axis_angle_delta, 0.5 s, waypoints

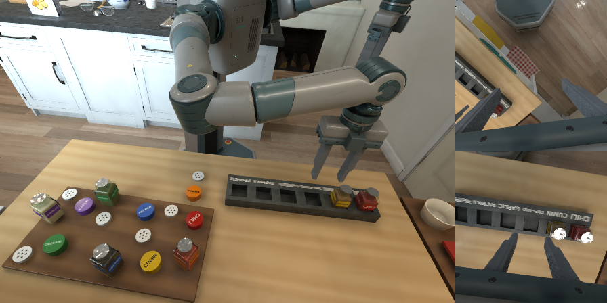R 661 -314 156, 1 0 -100, 82 58 1, 57. L 586 -17 318, 0 0 -100, 0 100 0, 128. Base. Camera 704 -799 593, -45 58 -68, 75 65 5

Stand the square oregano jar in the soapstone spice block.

right position: -17.2 -15.1 -0.6; rotation: -0.01 1.00 -0.07 0.6
left position: 0.0 0.0 0.0; rotation: -0.26 -0.96 0.14 0.1
